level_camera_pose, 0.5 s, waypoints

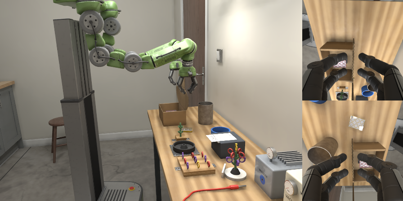R 191 294 1368, -2 98 17, -100 0 -9, 21, tips 18 -19 146, 18 18 146, -18 18 146, -18 -17 146. L 164 296 1636, 1 98 -18, 100 0 9, 22, tips 18 19 146, 18 -19 145, -18 -19 146, -18 19 145. Base. Camera 1315, -1 24 97, 100 5 0
R548574592498598517400500491021t500500500i500500500m500500500r500500500 L541574659501598482600500509022t500500500i500500500m500500500r500500500 B500500500

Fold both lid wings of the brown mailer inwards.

R548580593498598517400500491017t500503501i500498501m500497501r500502501 L541580658502598482600500509013t500495501i500504501m500505501r500496501
